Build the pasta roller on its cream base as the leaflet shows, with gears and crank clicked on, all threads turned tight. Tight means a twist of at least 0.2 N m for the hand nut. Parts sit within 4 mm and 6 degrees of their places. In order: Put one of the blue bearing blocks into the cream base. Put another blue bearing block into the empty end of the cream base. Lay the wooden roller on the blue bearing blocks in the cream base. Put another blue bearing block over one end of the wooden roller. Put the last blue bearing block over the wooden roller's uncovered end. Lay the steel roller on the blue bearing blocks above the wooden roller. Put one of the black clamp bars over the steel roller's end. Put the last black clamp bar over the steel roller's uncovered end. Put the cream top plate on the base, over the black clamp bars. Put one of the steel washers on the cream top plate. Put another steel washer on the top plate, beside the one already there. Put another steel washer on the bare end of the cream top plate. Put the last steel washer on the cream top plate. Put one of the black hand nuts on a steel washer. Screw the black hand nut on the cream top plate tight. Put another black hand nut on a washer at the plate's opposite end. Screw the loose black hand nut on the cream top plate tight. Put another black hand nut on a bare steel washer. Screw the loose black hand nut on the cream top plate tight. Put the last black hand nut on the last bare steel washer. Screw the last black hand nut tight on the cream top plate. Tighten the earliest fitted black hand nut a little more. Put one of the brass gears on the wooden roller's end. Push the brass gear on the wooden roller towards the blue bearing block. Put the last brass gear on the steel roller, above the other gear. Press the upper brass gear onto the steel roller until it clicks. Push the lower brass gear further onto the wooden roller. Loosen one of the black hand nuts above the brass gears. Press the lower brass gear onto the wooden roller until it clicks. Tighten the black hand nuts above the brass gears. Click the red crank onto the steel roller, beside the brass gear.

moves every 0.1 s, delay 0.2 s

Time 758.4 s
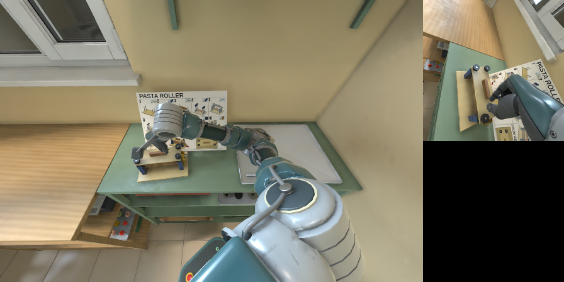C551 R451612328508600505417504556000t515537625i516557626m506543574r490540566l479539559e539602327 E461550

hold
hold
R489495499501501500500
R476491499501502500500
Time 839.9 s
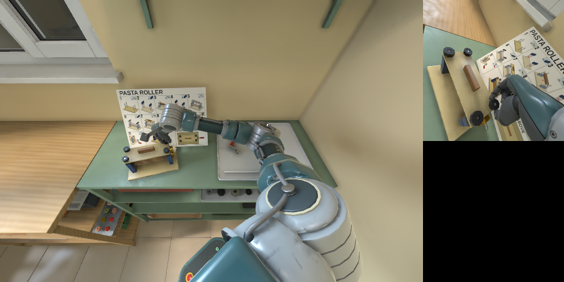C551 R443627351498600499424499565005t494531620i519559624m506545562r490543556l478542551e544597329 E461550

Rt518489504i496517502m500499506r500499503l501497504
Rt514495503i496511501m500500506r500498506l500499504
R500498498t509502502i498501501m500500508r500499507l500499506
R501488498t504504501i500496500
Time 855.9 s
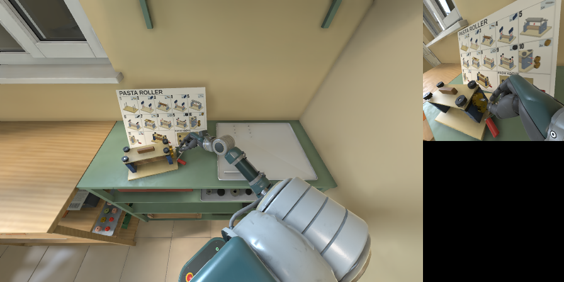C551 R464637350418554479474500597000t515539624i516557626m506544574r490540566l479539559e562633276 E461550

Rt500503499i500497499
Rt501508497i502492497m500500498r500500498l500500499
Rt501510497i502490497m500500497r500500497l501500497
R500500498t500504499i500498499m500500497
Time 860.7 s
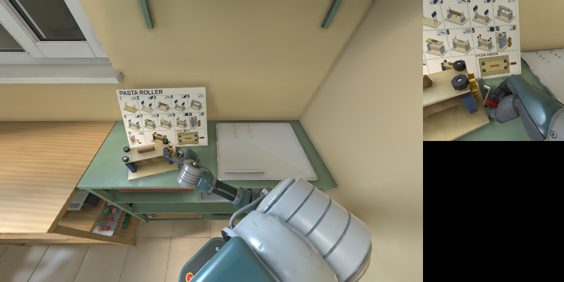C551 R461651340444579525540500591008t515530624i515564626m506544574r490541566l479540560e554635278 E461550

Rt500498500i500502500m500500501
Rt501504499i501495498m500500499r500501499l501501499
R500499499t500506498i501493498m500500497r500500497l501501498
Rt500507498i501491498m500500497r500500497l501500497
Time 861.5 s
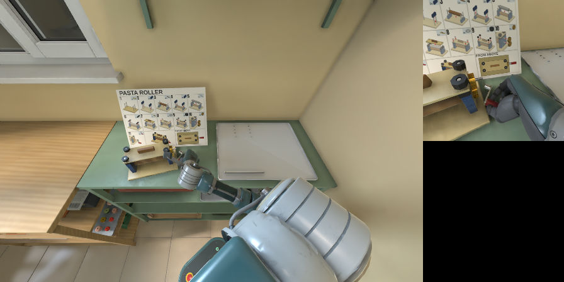C551 R461651341443578525540500591002t515534623i516559625m506544571r490540562l479539556e554635277 E461550

R501478499t501505499i501495498e499498510
R506467500504496498500i500498500e506493516
R513463500508492495500t500501500i500499500l501500501e517488518
R516472499511488493500t499495502i499505502m500500507r500499506l501499505
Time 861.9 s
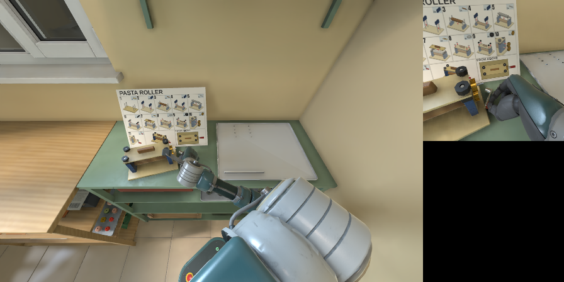C551 R462644341443578525540499592000t516540622i517554623m506544568r490541560l478540554e553635279 E461550

R510488499509491495500t500498501i500502501m500500506
Rt499496502i499505502m500500505l500499504
Rt500502500i500498500
Rt500497501i500503501
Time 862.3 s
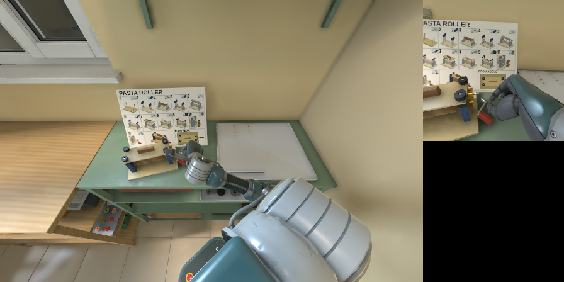C551 R467635341446579528527485595000t515537624i516557625m506544573r490540565l479539559e562630285 E461550

R498505498498502501500t500492500i499508500
R495513498496504502500t500489500i499510500
R492518498494506503500t500492500
R491519497493506504500
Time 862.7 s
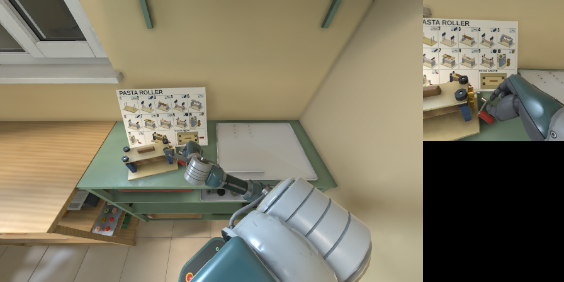C551 R466637341446579528529487595005t515532624i516562626m506544574r490540566l479539560e561630284 E461550

R491518497494506504500i500502500
R493517498495505503500
R495511498497504502500e494503497
R498504499
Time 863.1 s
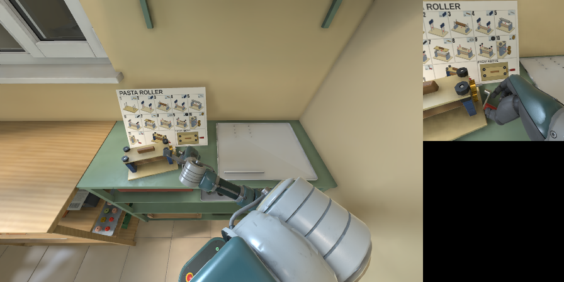C551 R462645340444579525538497593014t515526624i515567625m506544574r490540566l479539560e556634280 E461550

R500500499
hold
hold
hold
hold
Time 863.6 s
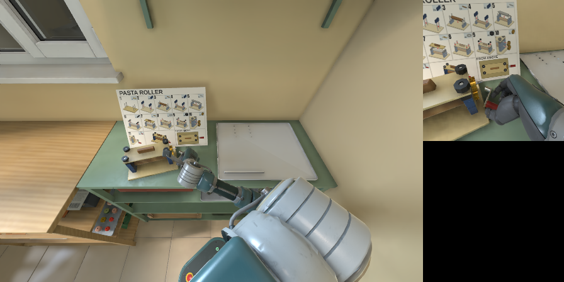C551 R462647340443578525540500592014t515526624i515567625m506544574r490540566l479539560e554635279 E461550

R500504498
R501509498499501500500t500502500i500498500
R501511497499502500500t500506499i500496499
R500510498500502500500t500501500i500499500
R500506498
R500502498
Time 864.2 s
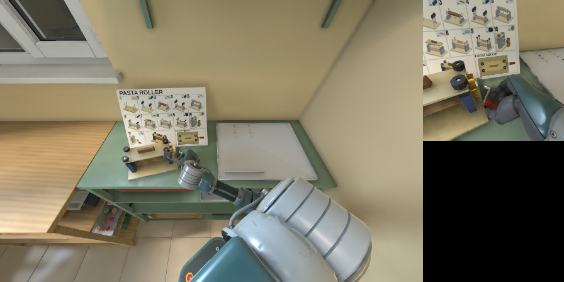C551 R462650340444579525541501591011t515528624i515566625m506544574r490540566l479539560e554635277 E461550

hold
Rt499500501i500498500
Rt499502500i500496500
Rt499503500i500496500
Rt499503500i500495500
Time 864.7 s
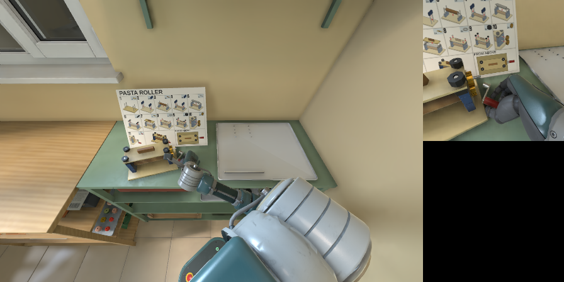C551 R462652340444579526542500591009t516530624i516566625m506544574r490540566l479539560e554636276 E461550

Rt499503501i499501500
Rt500501501
Rt500505498i501491498m500500499r500500499l500500499
Rt501512495i503483495m500500497r500500497l501500497
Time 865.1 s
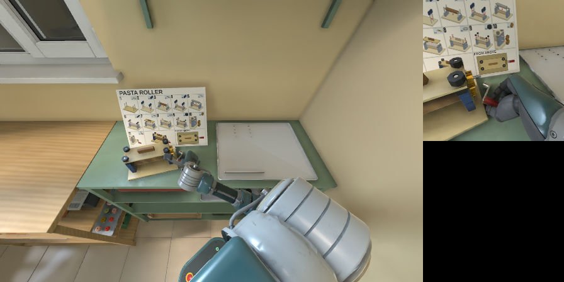C551 R462652339444579526542500591005t515533625i515563626m506544574r490540566l479539560e554636276 E461550

Rt501515494i503481493
Rt501516494i503481493m500500497r500500497l501501497
Rt502517494i503482494m500500497r500500497l501500497
Rm500500497r500500497l500500498
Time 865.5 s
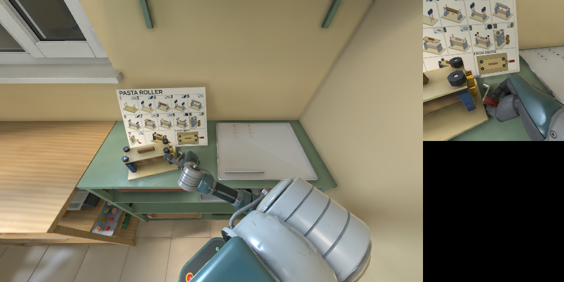C551 R462652339444579526542500591003t515534624i515561625m507544572r490540564l479539557e554636276 E461550

Rm500500497r500500497l500500498
Rt502518494i503481493m500500497r500501497l500500498
Rm500500497l500501498
Rt502519493m500500497r500501498l500501498
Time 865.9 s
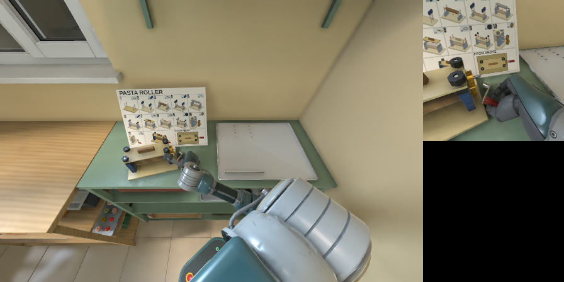C551 R462652339444579526542500591003t515534624i515561625m507544567r490540559l479540554e554636276 E461550

Rm500500497
hold
R500497499m500501498r499501499l500501499
R501494499
R502492500
R502492500501499499500r500502499
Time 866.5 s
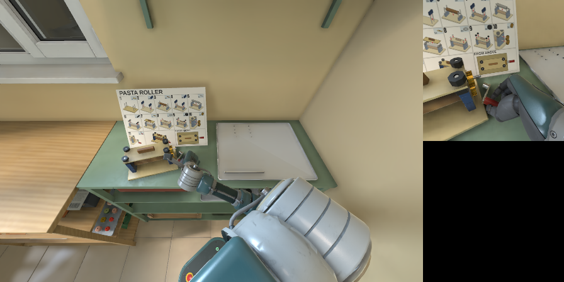C551 R462652339444579526542500591003t515534624i515561625m507545563r490541557l478541551e554636276 E461550

R504491500504496497500
R505490500508492495500
R507490500511489494500
R508490500511488493500e526485513
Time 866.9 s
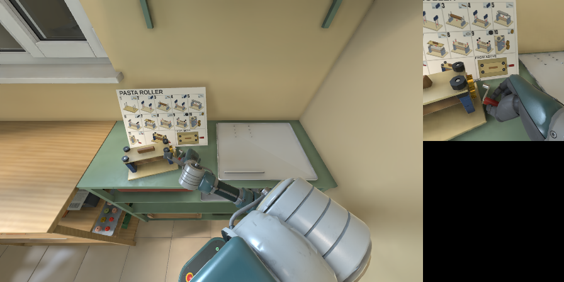C551 R464648340445579526538496592003t515534624i515561625m507545563r490543556l478542551e555635278 E461550

R509491500511488493500e527483514
R511493501512488493500e529481512
R512495501512488493500
R513495500512488493500
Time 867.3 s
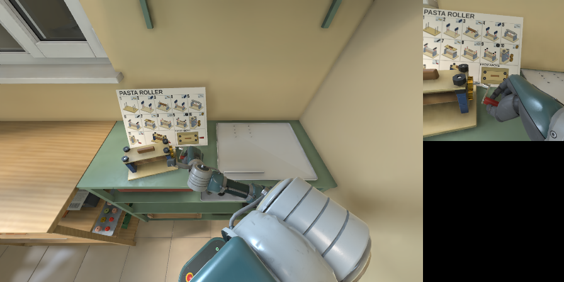C551 R467644341448580530520477595003t515534624i515561625m507545563r490543556l478542551e565629283 E461550

R513496500512488493500
R513497500511488493500
R510496500511488493500
R507495500511488494500
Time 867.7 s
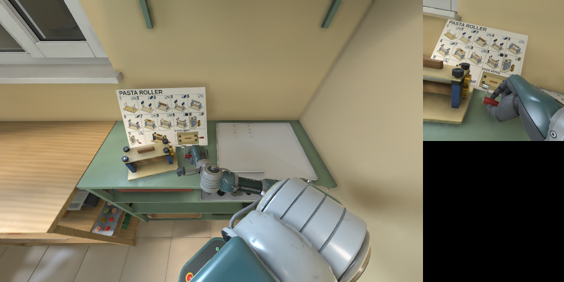C551 R473643342451580536499459591003t515534624i515561625m507545563r490543556l478542551e577620286 E461550

R500495498510489494500
R495496497509491495500
R495497498
R498499499502499499500
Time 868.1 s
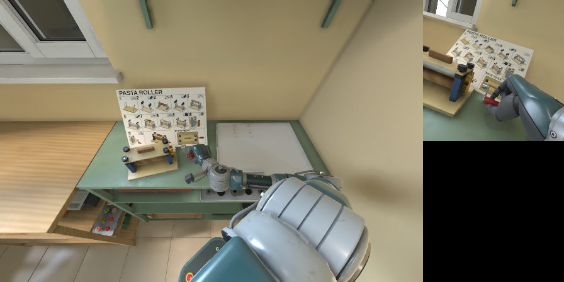C551 R474641342452579540480447582003t515534624i515561625m507545563r490543556l478542551e585612290 E461550

hold
hold
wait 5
R499499497
R498498496
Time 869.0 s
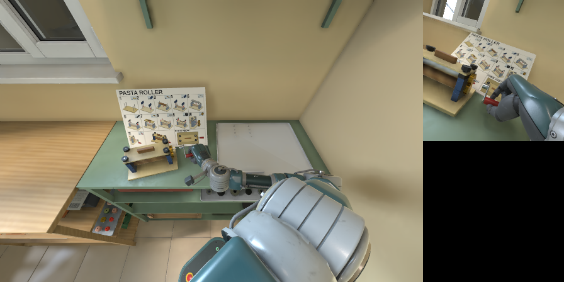C551 R474640342453578541477444580003t515534624i515561625m507545563r490543556l478542551e585612290 E461550

R497497495500500501500e500499502
R496497495
R496497495
R496497495
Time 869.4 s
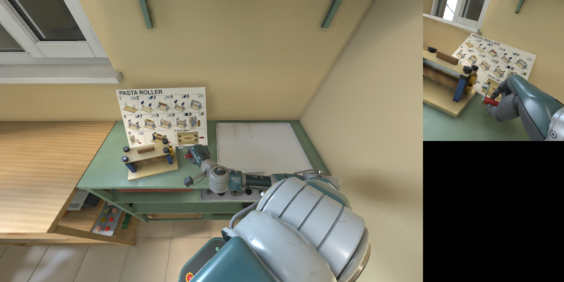C551 R473640341452578541478444580003t515534624i515561625m507545563r490543556l478542551e584612291 E461550

R496497494
R495498495
R495499497
R496500499
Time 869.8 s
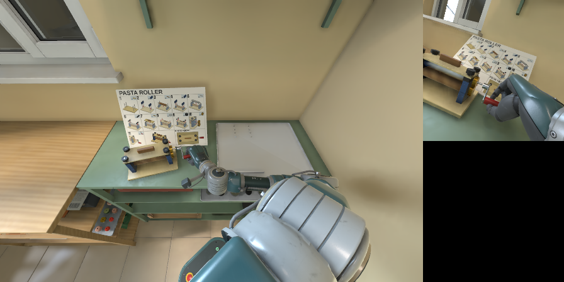C551 R471639339452578541478444580003t515534624i515561625m507545563r490543556l478542551e583613290 E461550

R498501501
hold
R499500501
hold
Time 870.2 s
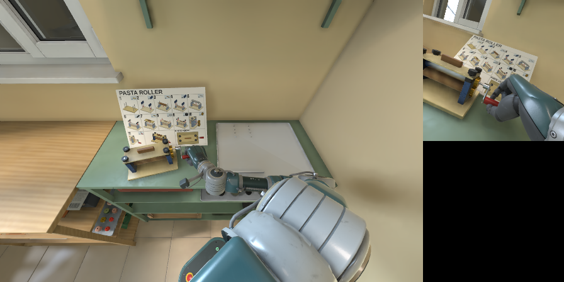C551 R470639339452578541478444580003t516534624i515561625m507545563r490543556l478542551e582615290 E461550

R499500500
R499499499
R499499497
R498499497
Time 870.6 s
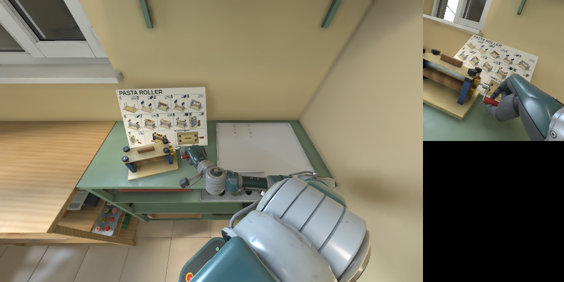C551 R470639339452578541478444580003t516534624i515561625m507545563r490543556l478542551e581615290 E461550

R497499497
R496499497
R495499497
R495499498
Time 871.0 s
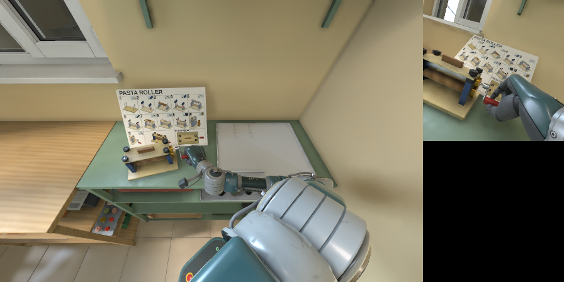C551 R469639339452578541478444580003t516534624i515561625m507545563r490543556l478542551e581615290 E461550

R495500498
hold
R499499498
hold
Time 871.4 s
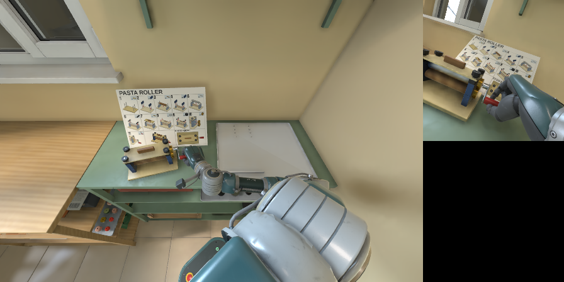C551 R467639338452578541478444580003t516534624i515561625m507545563r490543556l478542551e579617290 E461550

hold
hold
R499499498
R498499498
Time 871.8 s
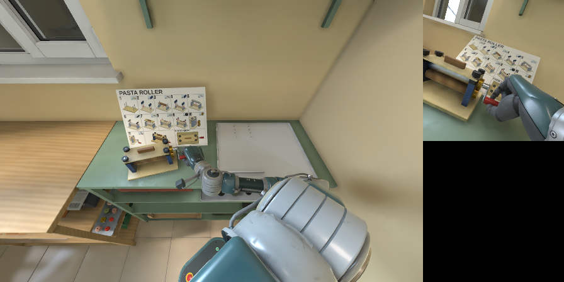C551 R467639338452578541478444580003t516534624i515561625m507545563r490543556l478542551e579617290 E461550

R497499498
hold
R498499498
R498499498
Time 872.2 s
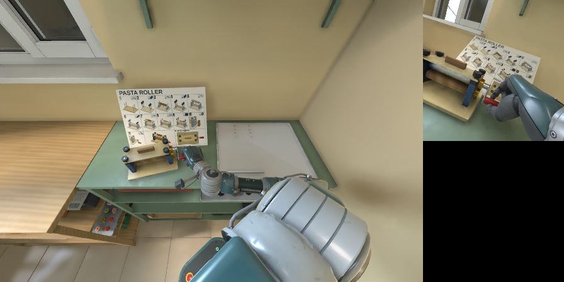C551 R466639338452578541478444580003t516534624i515561625m507545563r490543556l478542551e578618290 E461550

hold
R498500499
hold
hold
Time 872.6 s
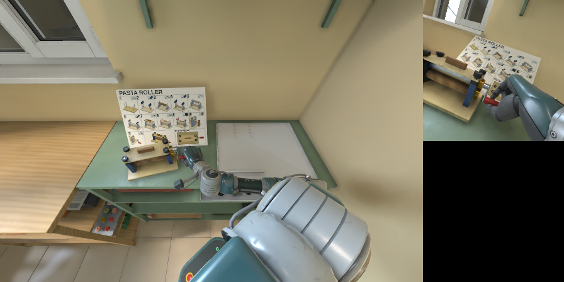C551 R466639338452578541478444580003t516534624i515561625m507545563r490543556l478542551e577618290 E461550

hold
R499503500t501517494i503482494
R499508502501500501500t501514495i503485495
R498510503502500501500t500512496i502487496
R498510504t501510497i502489497e499500500
